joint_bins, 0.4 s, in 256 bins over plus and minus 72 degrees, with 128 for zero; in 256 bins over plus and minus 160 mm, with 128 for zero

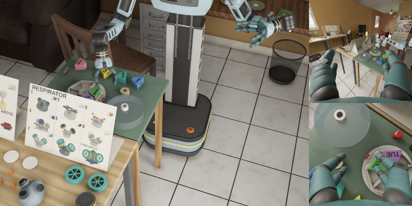R joints 0 17 5 109 30 -87 62, 476 -274 102, 37 21 -90, 51 -86 1, 65, tips 19 -40 131, 19 41 131, -19 41 131, -19 -41 131. L joints -25 18 67 125 127 -96 33, 290 350 391, 58 -81 -7, -81 -58 -2, 112, tips 19 66 131, 19 -66 131, -19 -66 131, -19 66 131. Torso joints 758. Base. Camera 1819 370 1451, -67 -20 -71, -28 96 0

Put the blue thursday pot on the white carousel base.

133 141 114 124 156 115 75 147 128 128 128 128 128 128 128 128 128 128 128 128 128 128 128 128 128 128 128 255 128 128 128 128 128 128 128 128 128 128 128 128 128 128 128 128
